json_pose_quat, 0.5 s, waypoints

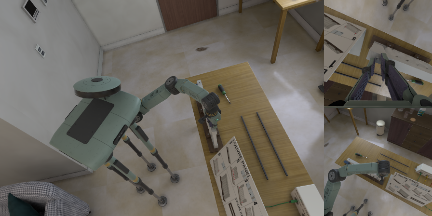R 313 -560 1069, 1 0 -100, 53 85 0, 15. Base. Camera -238 -848 2170, 40 47 -79, 47 -84 -26
{"arm": {"position": [0.313, -0.560, 1.069], "rotation": [0.002, 0.274, 0.962, 0.001], "gripper": 0.015}, "base": [0.000, 0.000, 0.000]}

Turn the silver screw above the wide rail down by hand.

{"arm": {"position": [0.313, -0.553, 1.069], "rotation": [0.001, -0.300, 0.954, -0.002]}, "base": [0.001, 0.000, -0.001]}
